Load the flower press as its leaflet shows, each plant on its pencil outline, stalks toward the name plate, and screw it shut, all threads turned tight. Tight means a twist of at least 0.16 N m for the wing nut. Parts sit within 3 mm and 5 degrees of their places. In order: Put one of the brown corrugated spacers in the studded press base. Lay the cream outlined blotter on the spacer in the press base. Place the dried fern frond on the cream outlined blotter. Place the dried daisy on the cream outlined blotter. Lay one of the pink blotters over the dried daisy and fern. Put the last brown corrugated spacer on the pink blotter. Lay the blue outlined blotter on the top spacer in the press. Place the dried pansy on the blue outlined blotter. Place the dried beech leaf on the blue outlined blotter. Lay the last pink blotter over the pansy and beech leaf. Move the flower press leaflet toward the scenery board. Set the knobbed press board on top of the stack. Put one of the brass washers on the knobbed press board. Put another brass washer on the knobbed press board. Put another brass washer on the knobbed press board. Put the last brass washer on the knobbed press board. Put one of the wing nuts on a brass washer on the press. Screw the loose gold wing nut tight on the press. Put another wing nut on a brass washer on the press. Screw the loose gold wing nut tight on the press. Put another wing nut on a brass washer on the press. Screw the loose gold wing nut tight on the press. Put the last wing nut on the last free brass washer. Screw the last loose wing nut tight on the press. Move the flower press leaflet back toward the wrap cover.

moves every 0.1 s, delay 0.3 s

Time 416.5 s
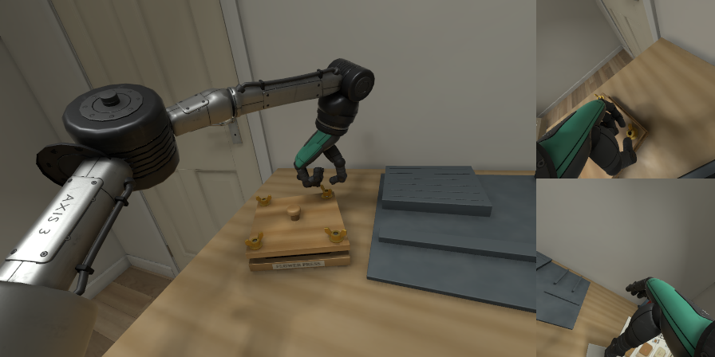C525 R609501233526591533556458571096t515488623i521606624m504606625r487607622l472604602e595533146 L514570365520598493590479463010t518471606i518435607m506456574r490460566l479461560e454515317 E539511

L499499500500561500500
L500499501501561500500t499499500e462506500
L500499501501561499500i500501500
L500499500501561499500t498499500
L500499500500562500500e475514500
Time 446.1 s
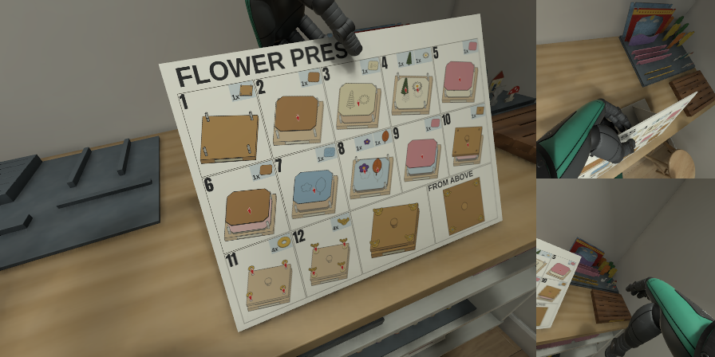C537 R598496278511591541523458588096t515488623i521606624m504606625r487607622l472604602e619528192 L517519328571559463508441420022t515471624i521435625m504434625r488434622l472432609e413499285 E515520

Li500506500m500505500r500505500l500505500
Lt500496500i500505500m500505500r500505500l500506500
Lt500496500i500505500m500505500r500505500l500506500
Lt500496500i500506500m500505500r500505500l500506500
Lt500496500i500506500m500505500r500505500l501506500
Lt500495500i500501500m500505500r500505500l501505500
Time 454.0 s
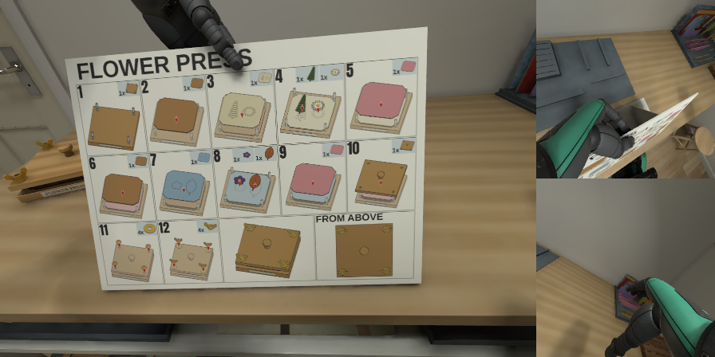C538 R597496278511591541523458588096t515488623i521606624m504606625r487607622l472604602e619528192 L485520326554556438477438425002t515464625i517447625m504448624r487450620l472449610e397511282 E515520

Lt500517500i502483500m500485501r500482501l501483500
Lt500513500i503486500m500485501l500486500
Lr500489500l500490500
Lt500502500l500493500
hold
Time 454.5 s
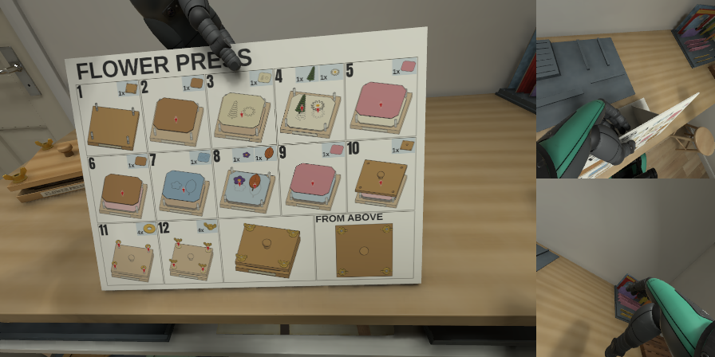C538 R597496278511591541523458588096t515488623i521606624m504606625r487607622l472604602e619528192 L485520326555556438477439424030t515477624i519432626m504433625r487433621l473432610e397511282 E515520

Li501499500
hold
hold
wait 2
L499498501
L494493506
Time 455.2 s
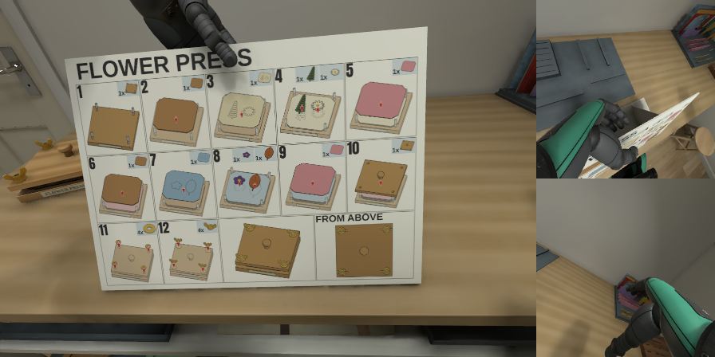C538 R597496278511591541523458588096t515488623i521606624m504606625r487607622l472604602e619528192 L485520326555556438477439424041t515481624i521426625m504426625r487425621l473424610e397511282 E515520

L488488512e505493501
L485484517
L484483518
L486485516
L489488513
L494493507
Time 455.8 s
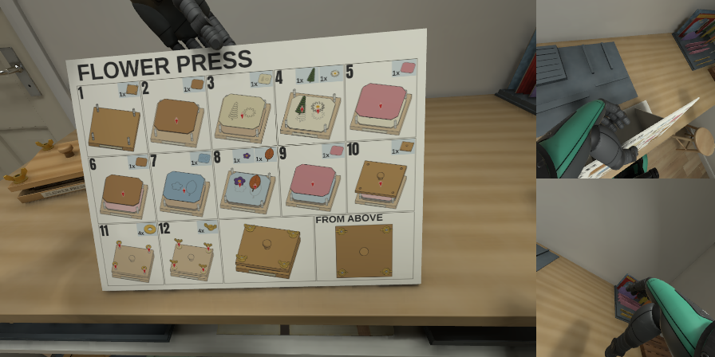C538 R597496278511591541523458588096t515488623i521606624m504606625r487607622l472604602e619528192 L480515332555556438477439424041t515481624i521426625m504426625r487425621l473424610e400509283 E515520

hold
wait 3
L499500500
hold
hold
hold
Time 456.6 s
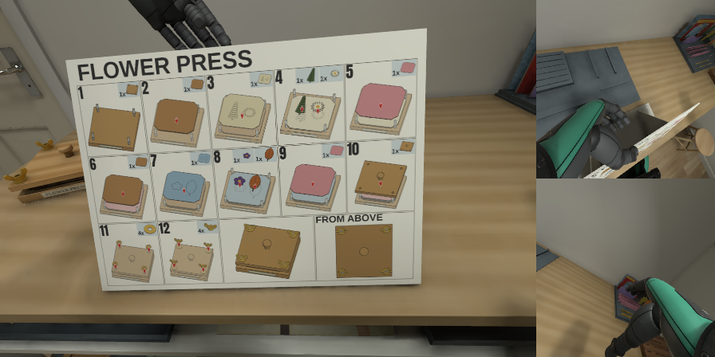C538 R597496278511591541523458588096t515488623i521606624m504606625r487607622l472604602e619528192 L477512336555556438477439424041t515481624i521426625m504426625r487425621l473424610e402508284 E515520

L500487500t500506500i500494500m500494500r500494500l500493500
L500473499t500509500i500490500m500490500r500490500l500492500
L501460491
L501455483l500495499e513479496
L501455476e509479492
L501460473e506481491
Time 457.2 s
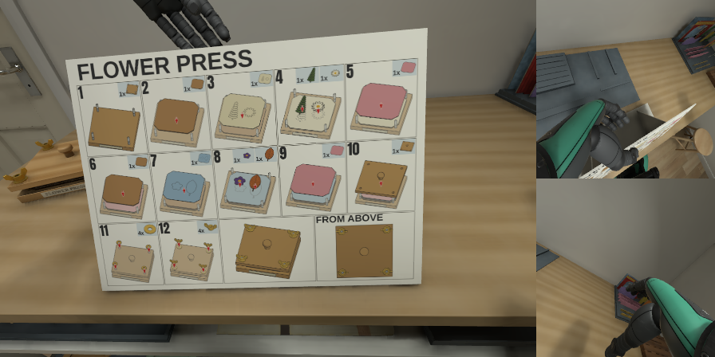C538 R597496278511591541523458588096t515488623i521606624m504606625r487607622l472604602e619528192 L477505335555556438477439424054t515487624i521419625m504419625r487418621l473417610e405505284 E515520

L501470476e502487492
L501478483
L501488491
hold
hold
